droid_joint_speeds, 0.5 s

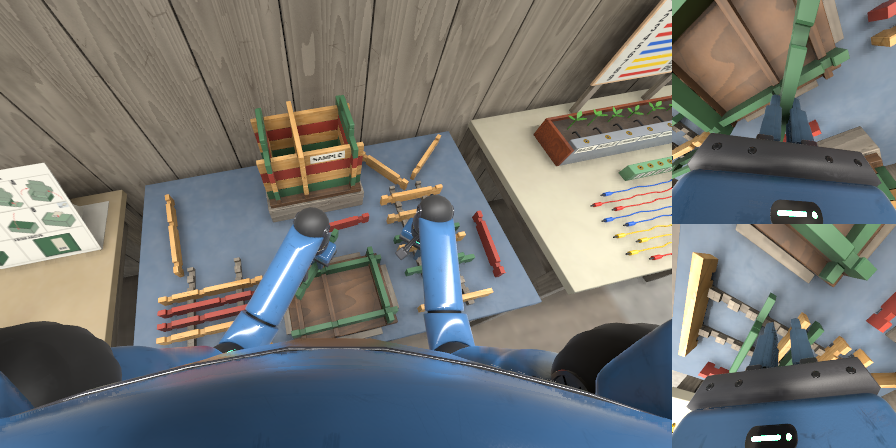R joints 1 0 100 0 -101 34, 436 -219 117, -1 0 -100, 56 83 0, 22. L joints -27 1 101 0 -101 -1, 401 51 124, 0 -1 -100, 47 88 -1, 14. Torso joints 800. Base. Head 0 62. Camera 95 0 927, 47 0 -88, 0 -100 0

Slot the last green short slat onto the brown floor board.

[0.31, 0.33, -0.40, 0.00, 0.06, 0.82, 0.77, 0.04, -0.46, 0.45, -0.01, 0.00, 1.06, 1.00, 0.000, 0.000, 0.000, 0.000, 0.00, 0.00]
